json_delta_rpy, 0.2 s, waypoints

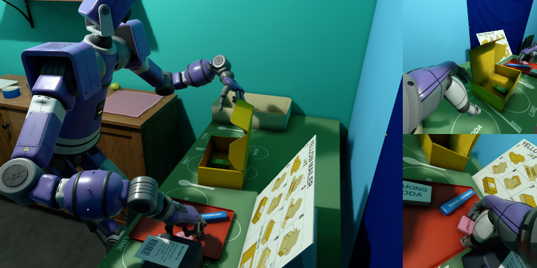R 456 -325 780, 0 0 -100, 77 63 0, 54, tips 15 12 124, 24 81 125, 6 81 125, -10 40 66. L 474 275 920, -10 -52 -85, -87 46 -18, 70, tips 15 -4 124, 24 -89 126, 7 -90 125, -10 -40 66. Base. Camera 679 -955 1461, -23 85 -47, 97 25 -2

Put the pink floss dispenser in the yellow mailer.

{"right": {"position": {"x": 0.0, "y": 0.0, "z": 0.1}, "rotation": {"roll": 0.0, "pitch": 0.0, "yaw": 0.4}, "grip": 0.23, "thumb": {"thumb_x": 0.0, "thumb_y": 11.9, "thumb_z": 0.1}, "index": {"index_x": 0.0, "index_y": -11.5, "index_z": 0.1}, "middle": {"middle_x": 0.0, "middle_y": -9.6, "middle_z": 0.0}, "ring": {"ring_x": 0.0, "ring_y": 0.4, "ring_z": -0.8}}, "left": {"thumb": {"thumb_x": 0.1, "thumb_y": -0.1, "thumb_z": 0.0}, "index": {"index_x": 0.0, "index_y": -0.3, "index_z": 0.0}, "ring": {"ring_x": 0.0, "ring_y": 0.0, "ring_z": 0.1}}, "base": {"forward": -0.2, "left": 0.1, "turn_left": 0.0}}
